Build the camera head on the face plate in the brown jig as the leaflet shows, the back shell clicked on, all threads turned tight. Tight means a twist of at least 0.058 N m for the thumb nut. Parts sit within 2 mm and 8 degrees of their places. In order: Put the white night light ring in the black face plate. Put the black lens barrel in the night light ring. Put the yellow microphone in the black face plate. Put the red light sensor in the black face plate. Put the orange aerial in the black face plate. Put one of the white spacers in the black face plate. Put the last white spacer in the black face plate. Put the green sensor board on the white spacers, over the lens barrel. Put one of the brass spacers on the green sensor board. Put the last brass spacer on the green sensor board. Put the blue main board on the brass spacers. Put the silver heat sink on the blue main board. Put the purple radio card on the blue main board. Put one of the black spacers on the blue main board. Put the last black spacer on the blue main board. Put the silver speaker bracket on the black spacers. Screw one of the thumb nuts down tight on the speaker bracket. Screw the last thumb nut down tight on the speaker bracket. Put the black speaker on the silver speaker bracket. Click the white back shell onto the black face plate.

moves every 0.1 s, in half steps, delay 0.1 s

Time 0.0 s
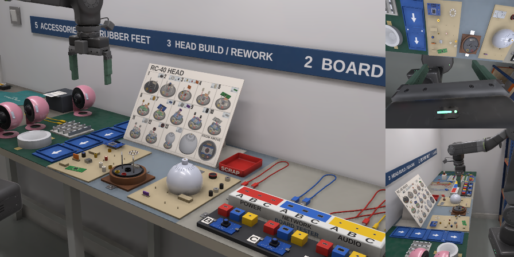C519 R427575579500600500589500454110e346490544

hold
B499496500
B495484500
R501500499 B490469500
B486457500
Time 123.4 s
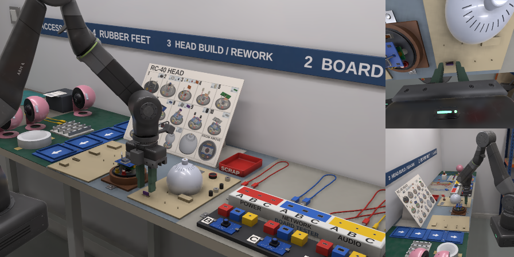C519 R471640535500600500579500439030e418505532

hold
hold
hold
R497508500
R497516500
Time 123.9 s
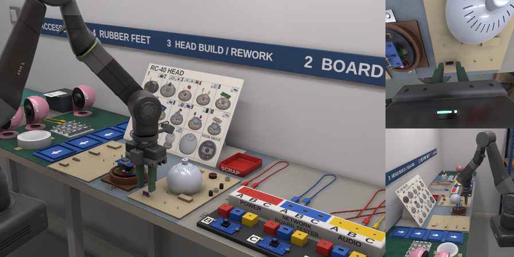C519 R471641535500600500579500439030e419505533

R497516500
R497510500
R497504500
hold
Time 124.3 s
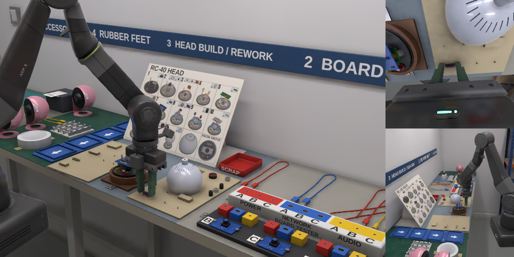C519 R471643535500600500579500439030e420507533

R499500501500500500483
hold
hold
R497498500
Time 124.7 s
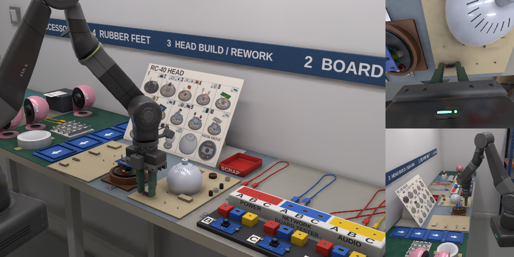C519 R471644535500600500579500439025e421507534

hold
hold
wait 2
R497494500
R497486500
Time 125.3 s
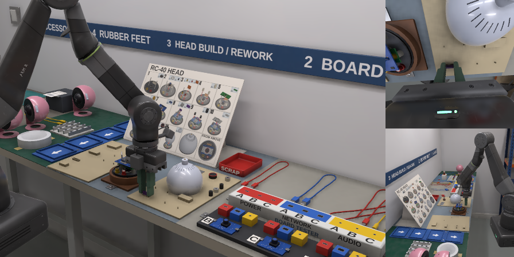C519 R471643535500600500579500439019e420507533

R494468506
R491448517
R480432539
R470426563
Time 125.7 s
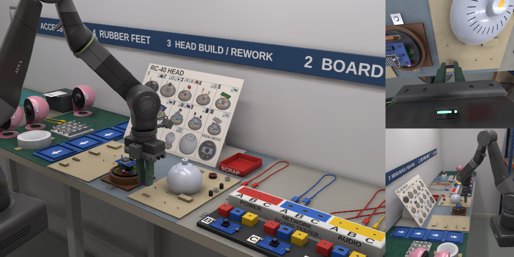C519 R469633539500600500579500439019e411501533

R464428580
R461440589
R460468590
R461500583
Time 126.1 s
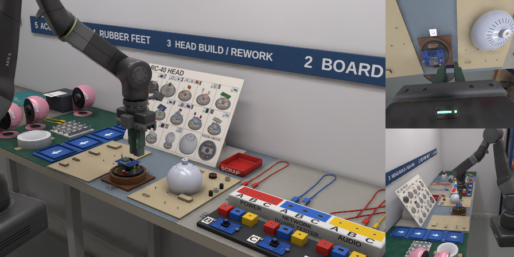C519 R460620558500600499579499439019e398497536

R474530556
R489546525
R496534504
R499514499
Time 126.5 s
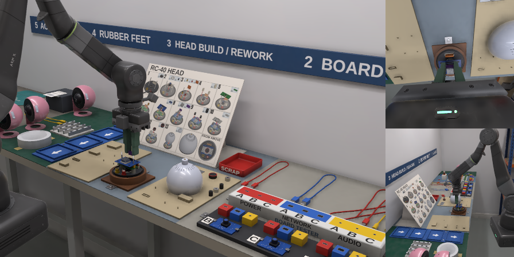C519 R457628566500600500579500439019e401500542

hold
hold
hold
R499502499503498497500
R497506497504498496500
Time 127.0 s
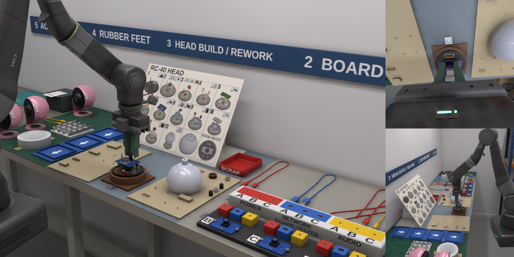C519 R457628566500600500579500439019e401500542

R496506499
R497506500
hold
hold
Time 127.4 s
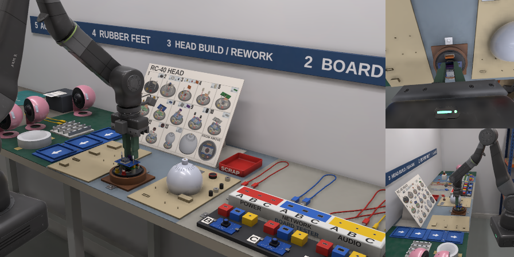C519 R457630566501600502580500439019e402500542

hold
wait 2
R499500499
R499502499
hold
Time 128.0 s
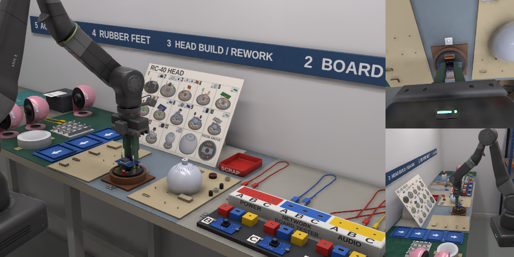C519 R457630566502600502580500439019e402500542

R497500500501500501510
R497498500501500501504
hold
hold
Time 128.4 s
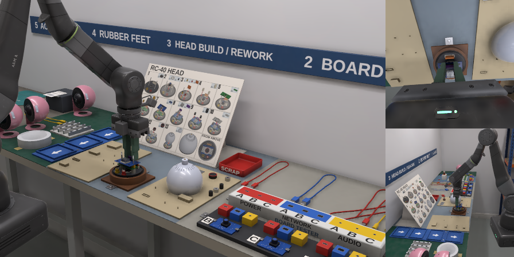C519 R457630566501600502580501439020e402500542

hold
hold
hold
R499494499
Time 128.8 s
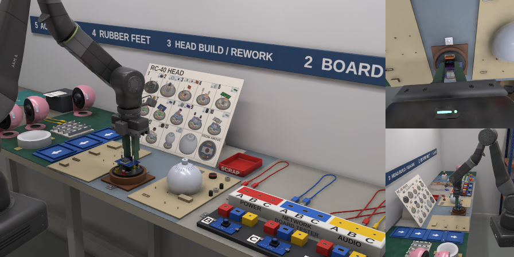C519 R457630566501600502580501439023e402500542

R501484499
R506460497
R516440493500504500500
R551440483500514500500
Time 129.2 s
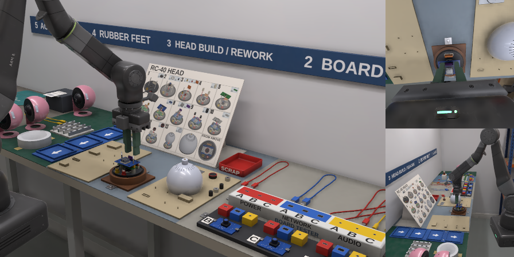C519 R459622565501600502579501438023e398498538

R589458474500522500500
R613486470499526501500
R620506465499526501500
R622516464497528500500
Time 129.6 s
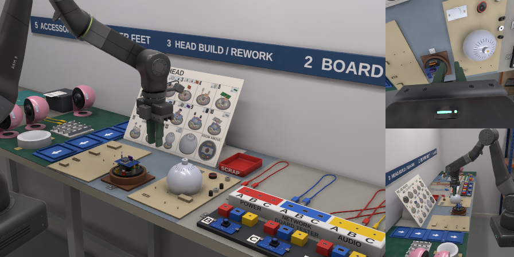C519 R482618559500600502566501425023e411503538

R620516462497530500500
R620518465500528500500
R616522467500526500500
R605542469499526499500
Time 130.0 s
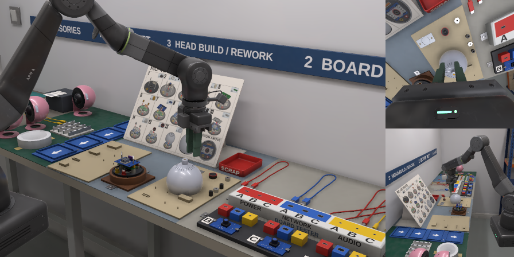C519 R509622551499600501548501412023e431516538

R589562474499522499500
R557570483499514499500
R524564493
R504540499500502497500
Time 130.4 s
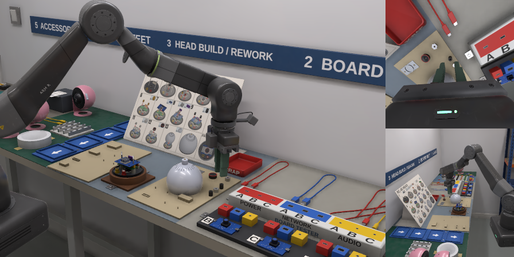C519 R523637547499600500538500407023e445529539

R499516499
R497502500
hold
hold
hold
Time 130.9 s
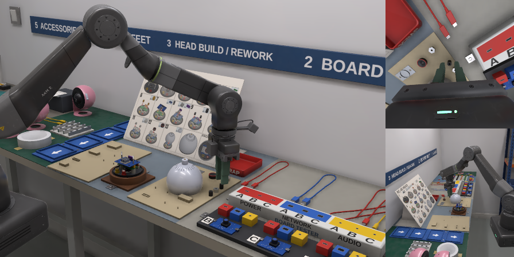C519 R523639547500600500537500407023e446530539

hold
hold
hold
R497496500
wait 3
R497508500
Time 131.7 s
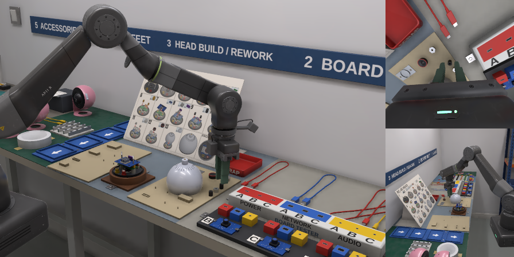C519 R523639547500600500537500407023e446530539

R497518500
R497520500
R497514500
R497506500
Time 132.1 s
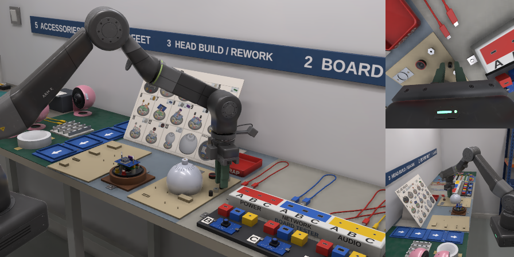C519 R523643547500600500537500407023e447532539

hold
hold
R497498497500500500485
hold
hold
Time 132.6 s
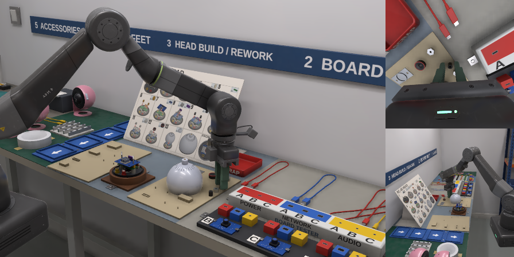C519 R523643547500600500537500407023e447532539

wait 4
R497498500500500500497
hold
hold
R499492499
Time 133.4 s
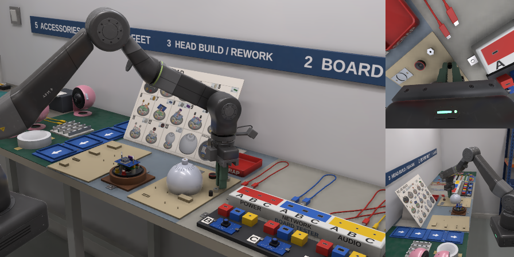C519 R523643547500600500537500407011e447532539

R499484499
R496462501
R490438501501504499500
R475416503500512500500
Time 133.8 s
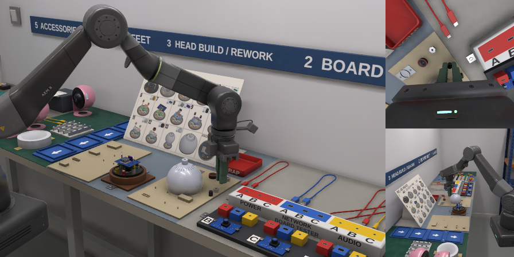C519 R522635547500600500536500407011e444528539

R453406507500520500500
R424422514500534500500
R397448518500546500500
R384474522500552500500
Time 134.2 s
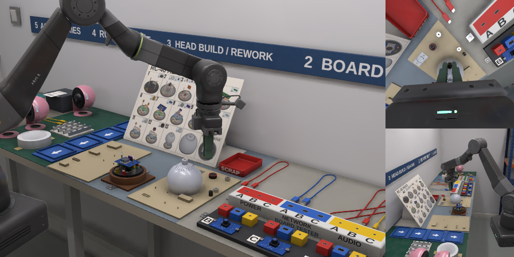C519 R507619550500600500512500401011e428513537

R378488522501556501500
R377494521500558503500
R378494519499556501500
R380498521500556500500
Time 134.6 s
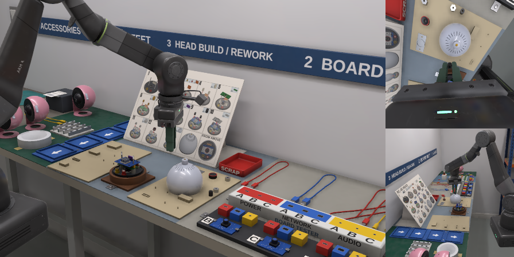C519 R480618555500600500469500405011e410502536

R387502519501552501500
R411514515501542501500
R438524511500530500500
R466520505500516500500
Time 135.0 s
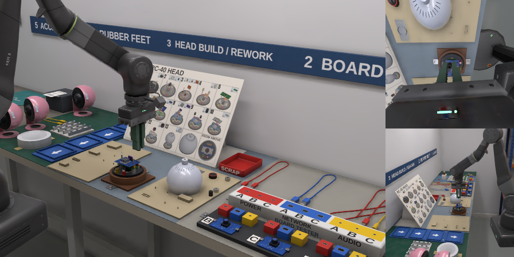C519 R460621559500600500440500420011e398497535

R487510501
hold
hold
hold
hold
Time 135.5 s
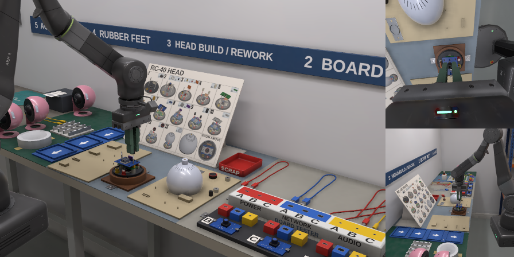C519 R459622559500600500439500421011e398497536

R500500500
hold
R500500500
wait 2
R497504500
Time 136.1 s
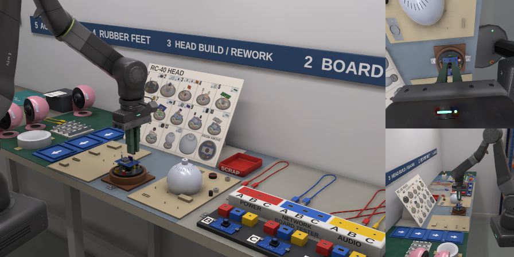C519 R459622559500600500439500421011e399497536

R497508500
R499510499
R499512499
R497512500
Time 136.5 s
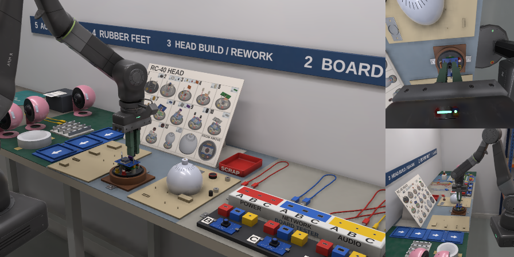C519 R459625559500600500439500421011e400498537

R497512500
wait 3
R497500500
hold
hold
R497500500
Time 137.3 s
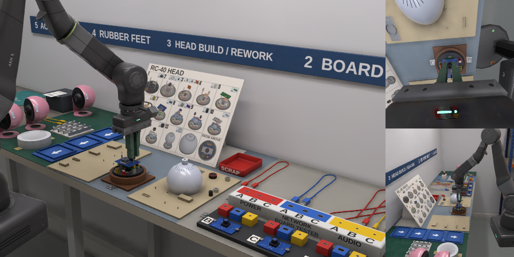C519 R459626559500600500439501421011e401498538

hold
R497502500
hold
R499504499
hold
hold
R499502499
R499500499
R497500497
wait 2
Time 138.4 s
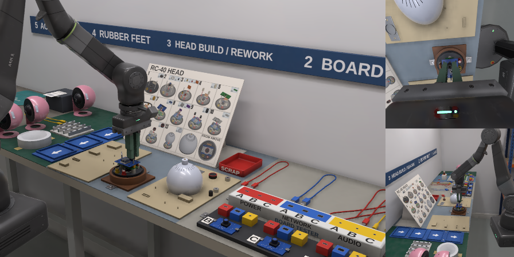C519 R459626559500600500439500421011e401498538

hold
R499500499
R500502500
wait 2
R497498500
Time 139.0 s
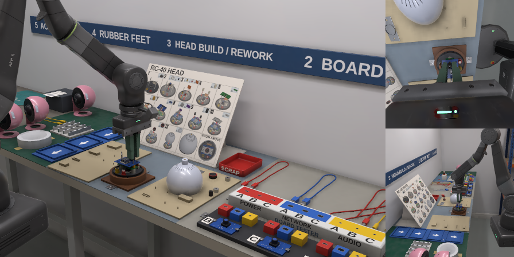C519 R459626559500600500439500421011e401499538

hold
R497500500
R499508499
R499516499
R500516500
R499510501
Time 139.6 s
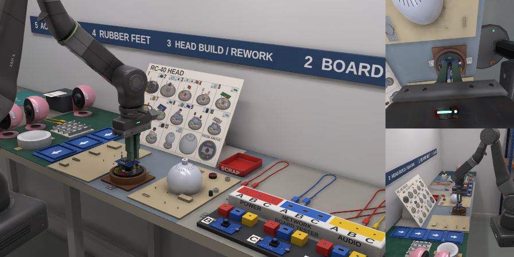C519 R459629559500600500439500421011e403500539

R497504500
hold
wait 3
R499500499500500500505
hold
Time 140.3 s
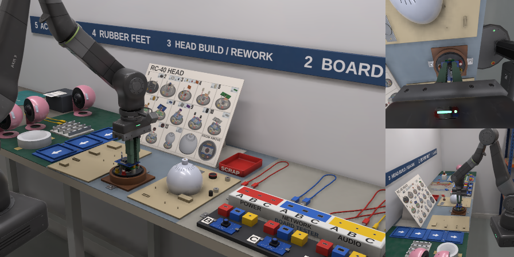C519 R459630559500600500439500421011e403500539

hold
hold
R499494501
R499488501
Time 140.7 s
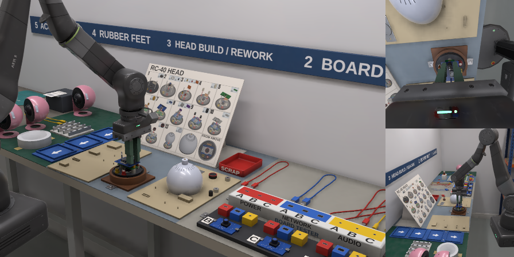C519 R459630559500600500439500421016e403500539

R503470497500498500500
R509442494500494500500
R534432483500480500500
R577444466500460500500
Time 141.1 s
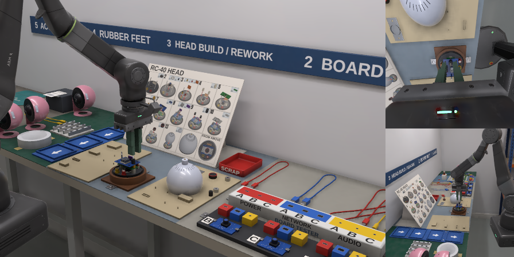C519 R463619557500600500445500417016e399497535

R608468455500444500507
R622492450500436500500
R623506448500432500500
R623512448499432499500
